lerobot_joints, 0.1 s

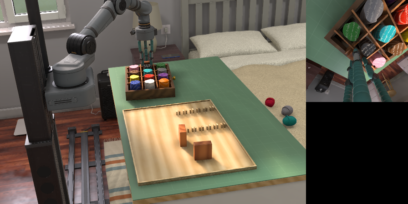R joints -67 21 57 60 -21 75 31, 459 491 78, 0 0 -100, -11 -99 0, 37. Torso joints 799. Base. Camera 158 -1614 861, 14 89 -44, 98 -18 -5
{"j1.pos": -67.0, "j2.pos": 21.1, "j3.pos": 56.5, "j4.pos": 59.8, "j5.pos": -21.1, "j6.pos": 75.0, "j7.pos": 31.4, "grip.pos": 29, "t1.pos": 799.2, "forward.pos": 0.0, "left.pos": 0.0, "turn_left.pos": 0.0}

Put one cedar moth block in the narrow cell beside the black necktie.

{"j1.pos": -67.1, "j2.pos": 21.3, "j3.pos": 56.9, "j4.pos": 59.9, "j5.pos": -20.9, "j6.pos": 74.3, "j7.pos": 31.6, "grip.pos": 24, "t1.pos": 799.2, "forward.pos": 0.0, "left.pos": 0.0, "turn_left.pos": 0.0}
